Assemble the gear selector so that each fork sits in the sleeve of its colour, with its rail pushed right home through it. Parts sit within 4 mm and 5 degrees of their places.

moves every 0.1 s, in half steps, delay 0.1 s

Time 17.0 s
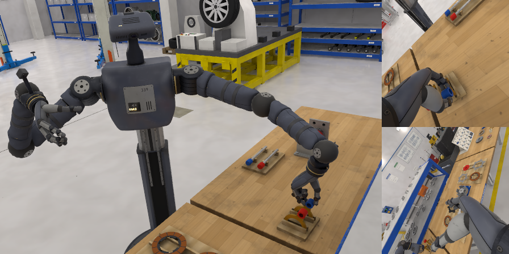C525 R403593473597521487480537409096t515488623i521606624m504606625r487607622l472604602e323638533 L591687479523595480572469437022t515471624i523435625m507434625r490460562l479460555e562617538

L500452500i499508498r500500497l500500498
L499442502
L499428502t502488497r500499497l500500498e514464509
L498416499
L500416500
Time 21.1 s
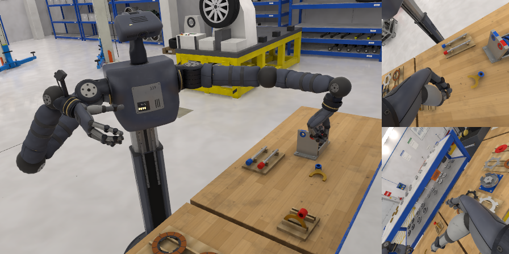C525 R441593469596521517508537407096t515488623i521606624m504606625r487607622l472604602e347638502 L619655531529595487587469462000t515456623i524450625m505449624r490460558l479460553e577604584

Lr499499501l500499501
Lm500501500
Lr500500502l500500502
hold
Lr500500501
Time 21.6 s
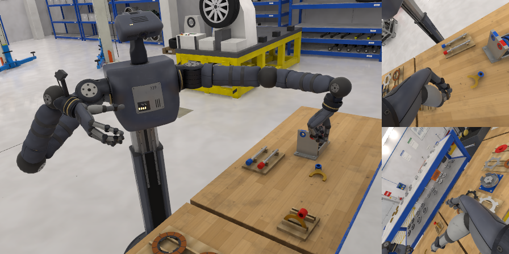C525 R442593469596521517508537407096t515488623i521606624m504606625r487607622l472604602e347638502 L619655531529595487587469462000t515458623i524450626m506448625r490459559l478459554e577604584

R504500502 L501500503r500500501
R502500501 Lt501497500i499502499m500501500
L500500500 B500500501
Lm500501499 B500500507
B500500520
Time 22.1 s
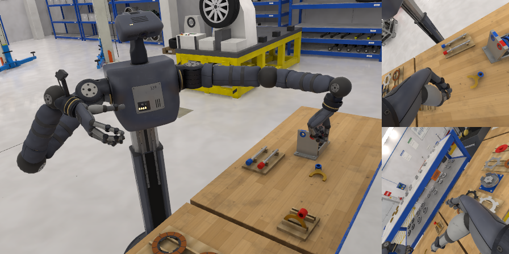C525 R442593469596521517509537407096t515488623i521606624m504606625r487607622l472604602e347638502 L619655532529595487587469462000t515458624i524450625m506449625r490459560l478459554e577604584

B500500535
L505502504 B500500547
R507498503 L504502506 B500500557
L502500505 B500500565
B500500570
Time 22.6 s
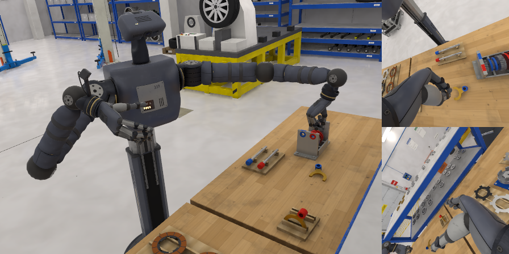C525 R464593472592521533524537410096t515488623i521606624m504606625r487607622l472604602e362638490 L628655563530595492592469477000t515457624i524449625m506448625r490459560l478459554e577604604

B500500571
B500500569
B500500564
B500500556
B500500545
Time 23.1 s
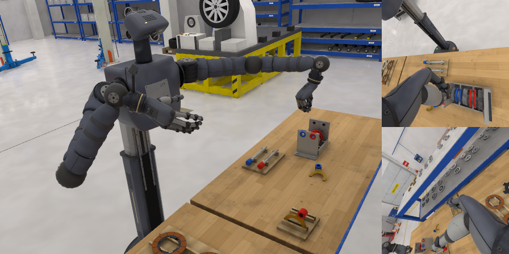C525 R495593483580521556546537419096t515488623i521606624m504606625r487607622l472604602e393638473 L630655614531595500595469502000t515457624i524449625m506448625r490459560l478459554e570604641

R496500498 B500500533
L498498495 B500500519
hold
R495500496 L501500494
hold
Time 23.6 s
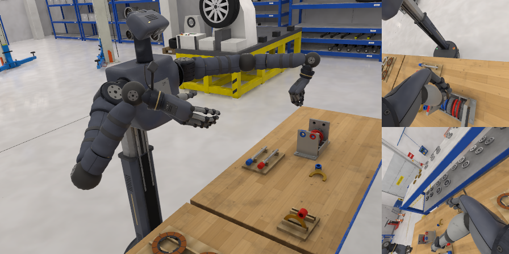C525 R505593488575521563553537424096t515488623i521606624m504606625r487607622l472604602e406638469 L628655630531595503594469510000t515457624i524449625m506448625r490459560l478459554e565604655

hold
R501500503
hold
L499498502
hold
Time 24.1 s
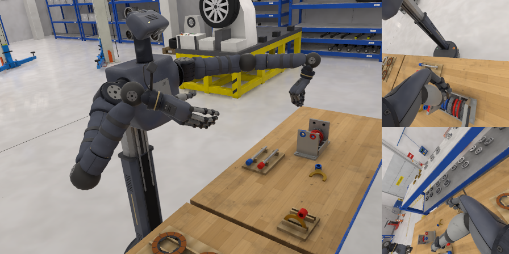C525 R504593488575521562553537424096t515488623i521606624m504606625r487607622l472604602e406638469 L628655630531595503594469510000t515457624i524449625m506448625r490459560l478459554e565604654

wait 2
Li499501500m500502500
Lt500507502i501490503m500505496
Lt500526504i500472504m499513479r500500502l501501501
Lt498537502i495457500m499512462l501501502
Lt501541498i493460497m500504460l501501504
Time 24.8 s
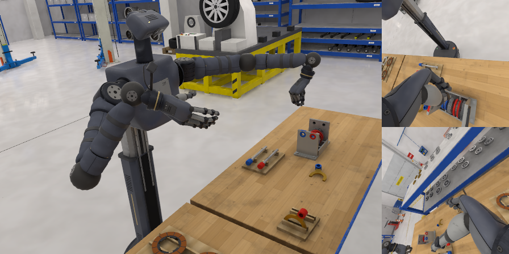C525 R504593488575521562553537424096t515488623i521606624m504606625r487607622l472604602e406638469 L628655630531595503594469510004t515465626i525439628m505455618r490459561l478460555e565604654

Lt501530496m501496472r500500502l500501504
Lt501521496i495483495r500500502
Lm501497495r500500502
Lr500500502
hold
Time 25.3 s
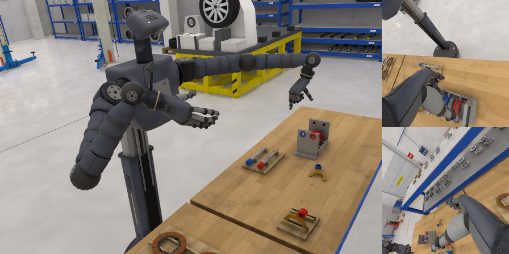C525 R504593488575521562553537424096t515488623i521606624m504606625r487607622l472604602e406638469 L628655630531595503594469510068t515511623i516398625m506457575r490459564l478461559e565604654

L500500496500496500500t500489501i500507500r500501502
L500502487498488499500i500512500r500501501
L499504478496480498500t500486501
L499506469497472497500t500488500i500511500
L500506462497466497500t500487500i500513500
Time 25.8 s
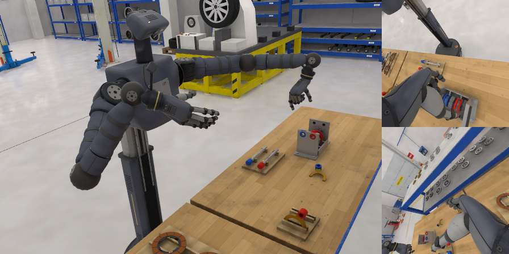C525 R504593488575521562553537424096t515488623i521606624m504606625r487607622l472604602e406638469 L628655627531595505593468518053t515501624i516409625m506456575r490460566l478461559e565604654

L501506461495464496500t500487500i500513500
L500506458495464496500t500488500i500510500
L499508460495464496500t500497500
L501508461495464496500t500498500
L501506461495464497500t500498500
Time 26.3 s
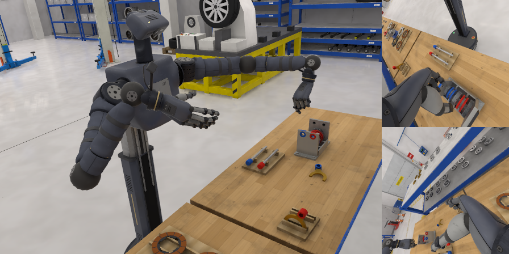C525 R504593488575521562553537424096t515488623i521606624m504606625r487607622l472604602e406638469 L628657616532594513580466549028t515483624i516425625m506456575r490460566l478461559e565607654

L499508460495464497500t500501500
L501508459495464496500t500496499i500505499m500500499r500500499
L501506459493464497500t500498500i499500500m500500499r500499500
L501506461493464497500t500495500i500504500r500500499e497500505
L500506462493464497500t500499500i500498500m500500501r500500501
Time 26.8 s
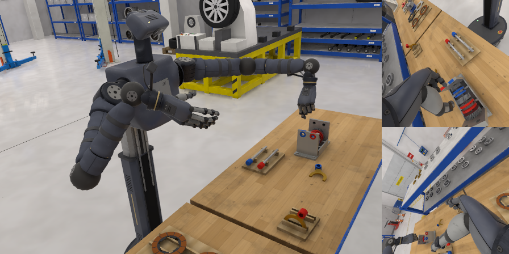C525 R504593488575521562553537424096t515488623i521606624m504606625r487607622l472604602e406638469 L628659605529594519557467575024t515481624i515428625m506456574r490460566l478461559e565609653

L501506461492464498500i500499500m500500501
L501508461492464498500t500501500
L501506461492464498500
L501506461492464498500
L502506461493464497500
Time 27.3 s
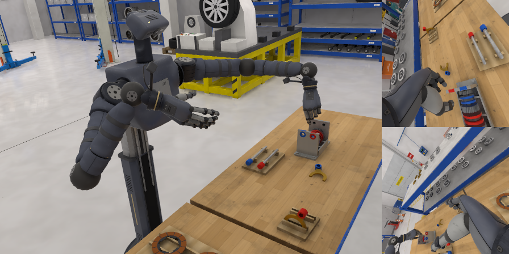C525 R504593488575521562553537424096t515488623i521606624m504606625r487607622l472604602e406638469 L628661594523595522527472592024t515480624i515426625m506456574r490460566l478461559e565610654

L500506462492464498500
L500506462492464498500
L502508461492464498500
L501508461490466498500
L501506461490466498500e503496493
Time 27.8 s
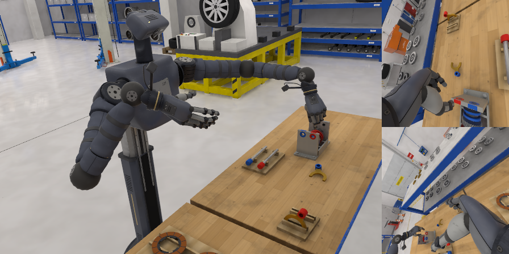C525 R504593488575521562553537424096t515488623i521606624m504606625r487607622l472604602e406638469 L628663583517596522493479598024t515481624i515426625m506456575r490460566l478461559e565612652

L501506461489464499500
L501506461489464499500
L500508462489464499500
L502506463487464500500
L502506463487466500500
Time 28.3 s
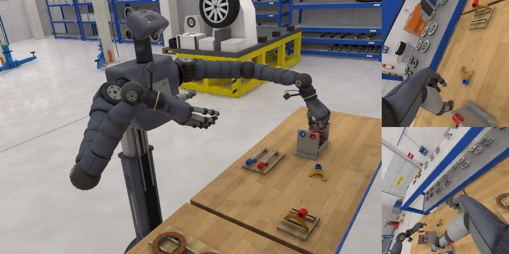C525 R504593488575521562553537424096t515488623i521606624m504606625r487607622l472604602e406638469 L628665572511598517460489591024t515481624i515426625m506456575r490460566l478461559e566612649

L502510463489466499500
L499516464489464499500
L500532467489468499500
L502560472491474500500
L502580481496480500500
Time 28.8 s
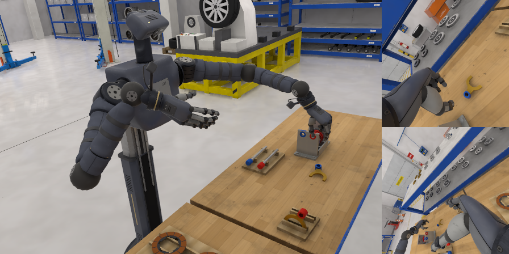C525 R504593488575521562553537424096t515488623i521606624m504606625r487607622l472604602e406638469 L628670562507599509433498574024t515481624i515426625m506456575r490460566l478461559e566615644

L503588493498488499500
L503580499498496499500e494528484
L501562503
L501538503
L500516500
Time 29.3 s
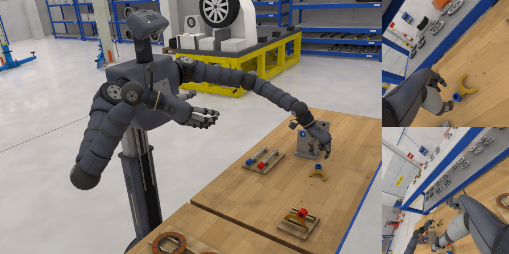C525 R504593488575521562553537424096t515488623i521606624m504606625r487607622l472604602e406638469 L628691560506600507426500567024t515481624i515426625m506456575r490460566l478461559e565624638

hold
hold
L499500502
hold
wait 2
L501516503
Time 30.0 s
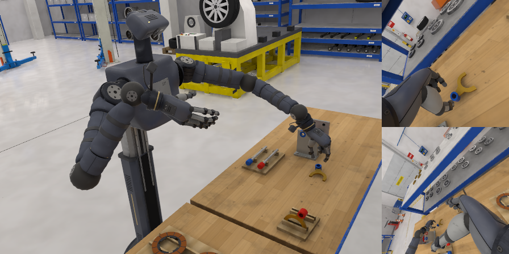C525 R504593488575521562553537424096t515488623i521606624m504606625r487607622l472604602e406638469 L628693560506600507426500567024t515481624i515426625m506456575r490460566l478461559e565625638

L499534506500502500500
L499544506
L502542505
L501538503
L501530503
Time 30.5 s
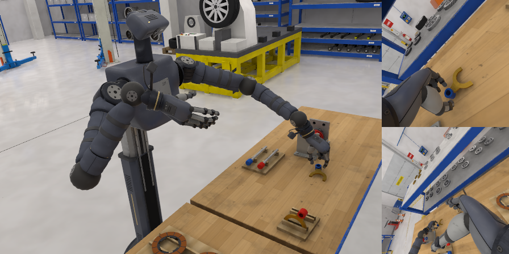C525 R504593488575521562553537424096t515488623i521606624m504606625r487607622l472604602e406638469 L629703561506600507426500568024t515481624i515426625m506456575r490460566l478461559e563629636

L499516502
L500504500
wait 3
Lt500495500i500504500
hold
Lt500495500i500504500
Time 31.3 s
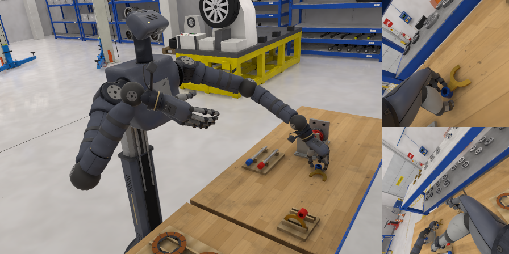C525 R504593488575521562553537424096t515488623i521606624m504606625r487607622l472604602e406638469 L629706561506600507426500568023t515480624i515427625m506456575r490460566l478461559e563631635

Lt500496500i500504500
Lt500496500i500504500
Li500504500
Lt500496500i500505500
Lt500496500i499500500
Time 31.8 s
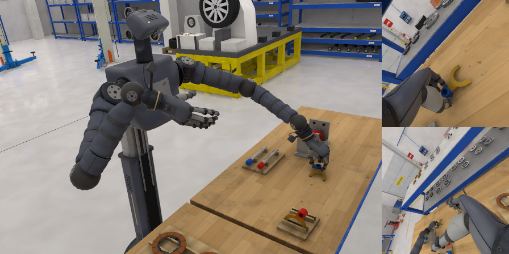C525 R504593488575521562553537424096t515488623i521606624m504606625r487607622l472604602e406638469 L629706561506600507426500568014t515473624i515432625m506456575r490460566l478461559e563631635

Lt500497499i500503499m500500499r500500499
Lt500494498i501507498m500500497r500500497l501499498
Li501508498
Lt500493498i501508498m500500497r500500497l501500497
Lm500500497r500500497l500500498
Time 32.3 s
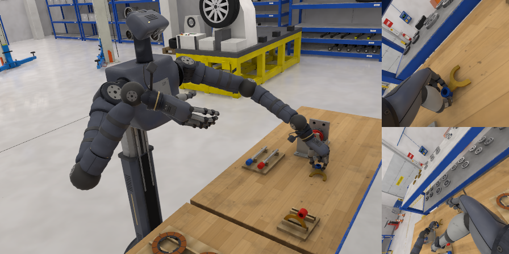C525 R504593488575521562553537424096t515488623i521606624m504606625r487607622l472604602e406638469 L629706561506600507426500568012t515472624i515434625m506456572r490460564l479460558e563631635

Lm500500497r500500497l500500498
L498492499m500500497r500500497l500500498
L497480497m500500497r500500497l501499498
L494470493m500500497l501499498
L493468492m500500497r500499498l500499498
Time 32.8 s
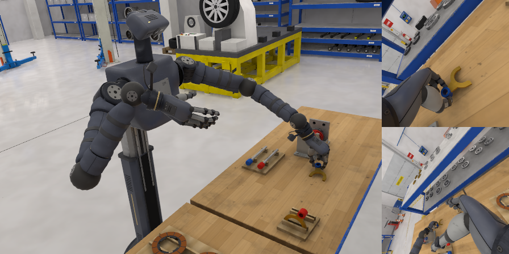C525 R504593488575521562553537424096t515488623i521606624m504606625r487607622l472604602e406638469 L628704561506600507426500568011t515471624i515434625m507456567r490460560l479460554e563630635

L491470491
L488474488m500499498r500499498l500499498
L487476485
L487476485
L485478484t501493499r499499499e504486500
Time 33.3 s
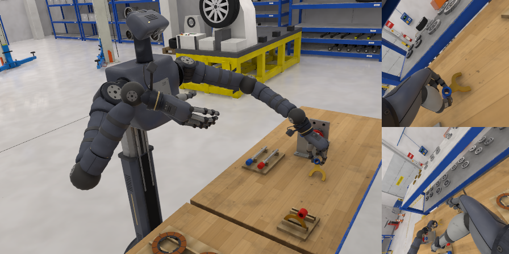C525 R504593488575521562553537424096t515488623i521606624m504606625r487607622l472604602e406638469 L625696557506600507426500568012t515471624i515434625m507455564r490459557l479459552e564628637

L482480483
L483482483
L488482488
L491480491
L496480498
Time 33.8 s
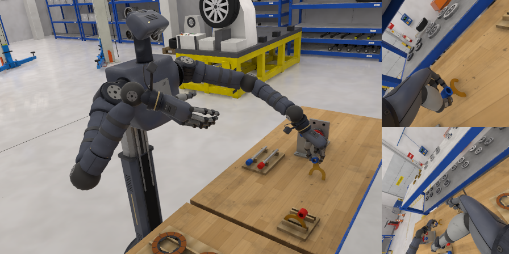C525 R504593488575521562553537424096t515488623i521606624m504606625r487607622l472604602e406638469 L621691553506600507426500568011t515471624i515434625m507455564r490458557l479459551e565625636

L500482500
L500490500
hold
hold
hold
